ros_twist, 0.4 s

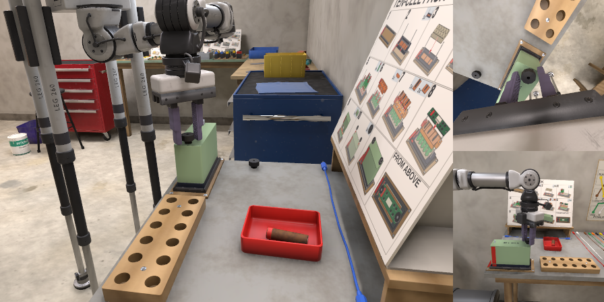R 762 -56 124, 0 0 -100, -14 -99 0, 33. Camera 1273 -373 327, -72 59 -37, 64 77 -3

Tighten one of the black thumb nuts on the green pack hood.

twist: {linear: {x: 0.000, y: 0.000, z: 0.000}, angular: {x: 0.00, y: 0.00, z: 2.18}}
gripper: {position: 0.033}
